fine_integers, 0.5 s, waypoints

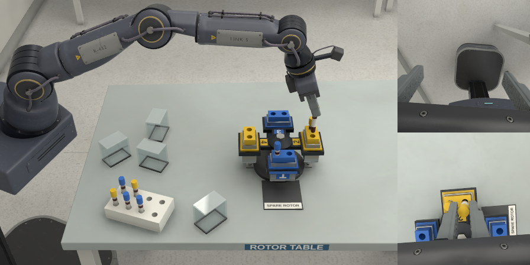R 335 -847 204, 13 -29 -95, -91 -42 1, 14. L 434 186 362, 0 0 -100, 0 -100 0, 110. Base. Camera -719 -1106 1015, 67 38 -64, 45 -89 -5
33517,-84696,20396,24718,-15805,4006,1433,43406,18552,36224,-31402,-2,35,11000,0,0,0

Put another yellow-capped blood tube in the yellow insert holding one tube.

33437,-84655,18763,24731,-15836,4159,733,43398,18564,36229,-31413,-1,18,11000,10,-13,-3
